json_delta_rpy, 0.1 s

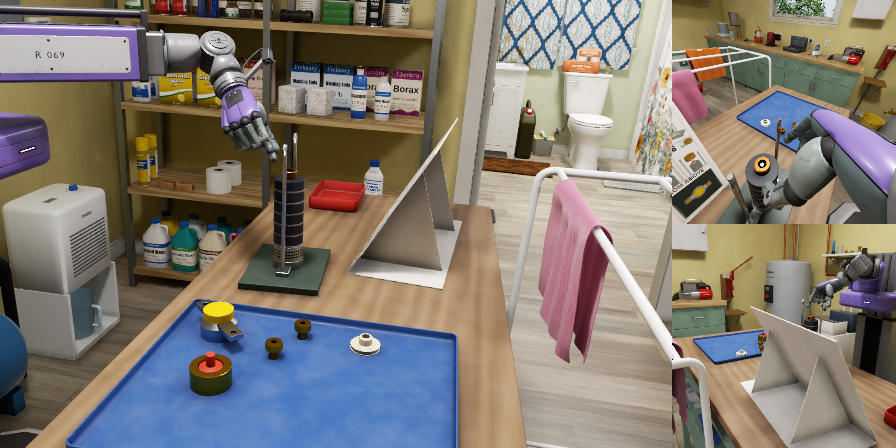R 594 207 246, 51 12 -85, 23 -97 0, 38, tips 15 8 122, 15 87 122, 7 37 87, -9 31 78, -19 32 71. Base. Camera 908 -838 503, -17 92 -34, 98 19 5

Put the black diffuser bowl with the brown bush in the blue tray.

{"arm": {"position": {"x": 3.8, "y": 1.2, "z": -12.5}}}
